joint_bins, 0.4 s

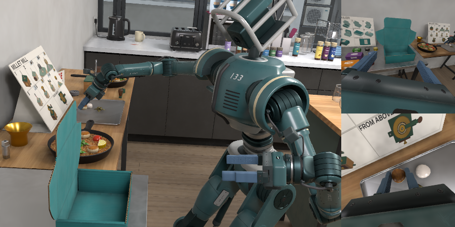R joints 47 73 -49 90 -127 64 48, 539 -531 39, 51 -28 -82, -49 -87 -1, 37. L joints -16 37 66 117 110 -80 132, 343 447 222, 83 -53 -17, -56 -82 -15, 110. Torso joints 405. Base. Camera 763 1106 621, -35 -87 -34, -94 34 8

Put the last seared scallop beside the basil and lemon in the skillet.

158 105 124 145 117 174 146 75 128 128 128 128 128 128 128 255 128 128 128 128
